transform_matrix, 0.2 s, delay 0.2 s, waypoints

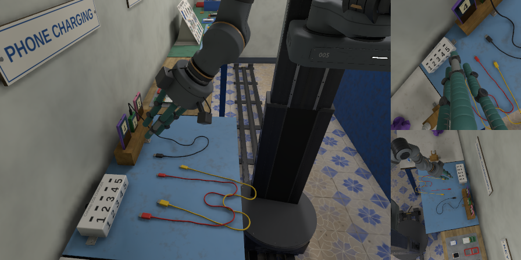R 382 -443 212, 5 -61 -79, -100 -7 -1, 30. Base. Camera 837 -206 588, -77 -20 -61, -23 97 -3
matrix: 0.046 -0.997 0.055 0.382 -0.786 -0.070 -0.615 -0.443 0.617 -0.015 -0.787 0.212; gripper: 0.030
base: 0.000 0.000 0.000

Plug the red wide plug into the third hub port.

matrix: 0.601 -0.796 0.063 0.436 -0.589 -0.495 -0.638 -0.409 0.540 0.347 -0.767 0.172
